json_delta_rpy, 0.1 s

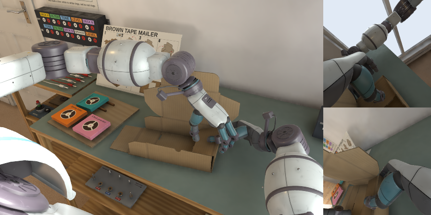R 724 -240 53, -43 84 -34, 89 33 -32, 49, tips 38 11 153, 22 105 155, 8 55 81. L 635 -259 116, 1 0 -100, 0 100 0, 71, tips 21 -12 153, 30 -103 154, 6 -104 154. Base. Camera 56 -500 710, 66 47 -59, 54 -84 -6

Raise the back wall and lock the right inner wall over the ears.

{"right": {"grip": 0.29}, "left": {"position": {"x": -0.1, "y": -0.3, "z": -8.7}, "grip": 0.52, "thumb": {"thumb_x": 0.1, "thumb_y": -1.2, "thumb_z": 0.0}, "index": {"index_x": 0.0, "index_y": 0.9, "index_z": 0.0}, "middle": {"middle_x": 0.0, "middle_y": 1.0, "middle_z": 0.0}}}
